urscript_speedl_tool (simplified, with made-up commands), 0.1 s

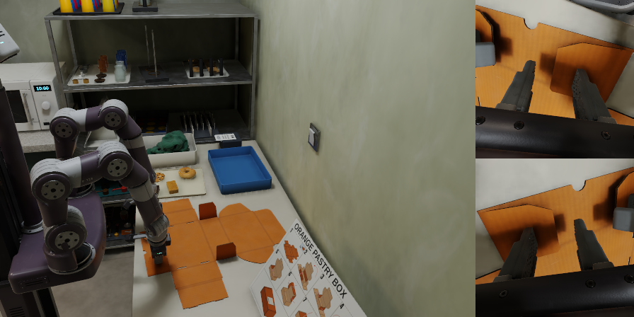R -278 966 1035, -14 91 38, -30 -41 86, 48. L -313 967 1149, 12 92 -38, -31 40 86, 48. Base. Camera 1803, 1 48 88, 100 -2 0

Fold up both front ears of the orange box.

right: speedl(in_tool([-0.010, -0.013, -0.094, 0.02, 0.03, -0.01]), a=5)
right: rq_move(125)
left: speedl(in_tool([-0.006, 0.010, -0.092, 0.00, 0.03, 0.01]), a=5)
left: rq_move(124)
set_base([0.000, 0.000, 0.00])
